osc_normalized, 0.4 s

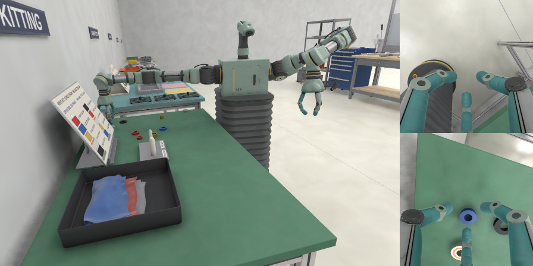R 8 -860 37, -1 -4 -100, 5 100 -4, 52, tips 0 -34 146, 29 17 147, -30 18 147. L 468 221 140, 17 0 -99, 99 0 17, 38, tips 0 27 146, 23 -13 146, -23 -13 146. Base. Camera 1506 -348 481, -93 4 -37, 6 100 -5

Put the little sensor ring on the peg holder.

[0.053, 0.041, 0.020, 0.024, 0.004, 0.013, 0.26, 0.000, 0.000, 0.000, 0.000, 0.000, 0.000, 0.000, 0.000, 0.000, 0.000, 0.000, 0.000, 0.000, 0.000, 0.000, 0.47, 0.000, 0.000, 0.000, 0.000, 0.000, 0.000, 0.000, 0.000, 0.000, 0.000, 0.000, 0.000]
